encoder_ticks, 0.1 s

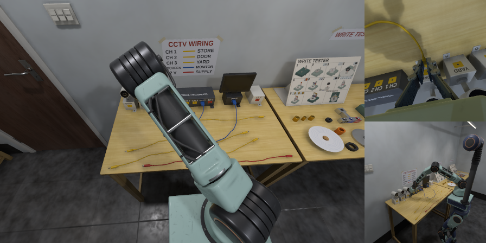R joints -41 56 -24 90 29 15 4, 645 229 57, 43 1 -90, 0 100 1, 11. Torso joints 410. Base. Camera -5 130 739, 62 -4 -78, -7 -100 0
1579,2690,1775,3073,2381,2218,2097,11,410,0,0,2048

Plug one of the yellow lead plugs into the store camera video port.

1582,2699,1767,3052,2381,2233,2104,0,410,0,0,2048
